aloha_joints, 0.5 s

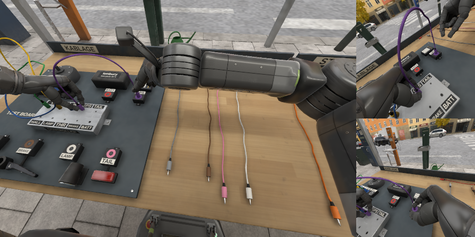R joints 99 11 -82 108 49 -65 114, 456 188 130, -6 67 -74, 100 9 0, 3, tips 15 34 125, 16 59 125, 6 44 74, -10 40 66, -22 39 60. L joints 81 99 -66 117 104 -56 6, 405 389 74, -5 -21 -98, -96 26 0, 1, tips 15 -35 125, 16 -59 126, 6 -44 74, -10 -40 66, -21 -40 59. Torso joints 187. Base. Camera 148 13 419, 57 9 -82, 12 -99 -2
[1.418, 1.727, -1.154, 2.046, 1.824, -0.983, 0.098, 0.01, 0.015, -0.035, 0.125, 0.016, -0.059, 0.126, 0.006, -0.044, 0.074, -0.010, -0.040, 0.066, -0.021, -0.040, 0.059, 1.730, 0.186, -1.426, 1.878, 0.857, -1.129, 1.993, 0.03, 0.015, 0.034, 0.125, 0.016, 0.059, 0.125, 0.006, 0.044, 0.074, -0.010, 0.040, 0.066, -0.022, 0.039, 0.060, 0.187, 0.000, 0.000, 0.000]

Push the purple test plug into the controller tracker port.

[1.401, 1.737, -1.172, 2.058, 1.804, -0.950, 0.091, 0.00, 0.020, -0.071, 0.105, 0.023, -0.022, 0.104, 0.006, -0.044, 0.068, -0.010, -0.040, 0.061, -0.021, -0.040, 0.055, 1.731, 0.184, -1.427, 1.875, 0.858, -1.128, 1.992, 0.03, 0.015, 0.034, 0.125, 0.016, 0.060, 0.126, 0.006, 0.044, 0.074, -0.010, 0.040, 0.066, -0.021, 0.039, 0.060, 0.187, 0.000, 0.000, 0.000]
